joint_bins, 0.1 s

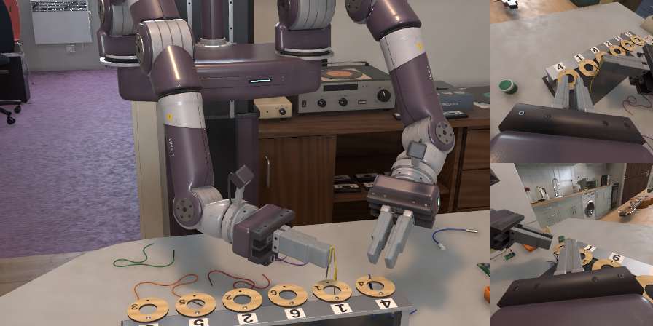R joints -13 66 52 37 -35 -65 -167, 622 65 897, 71 70 -7, 71 -71 1, 0. L joints 12 45 61 41 -80 -44 -141, 622 156 888, 62 -56 -55, -67 -74 0, 14. Torso joints 763. Base. Camera 1310 -164 1303, -92 16 -35, 17 98 0

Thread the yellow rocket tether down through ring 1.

128 128 128 128 128 128 128 0 128 128 128 128 128 128 128 38 128 128 128 128
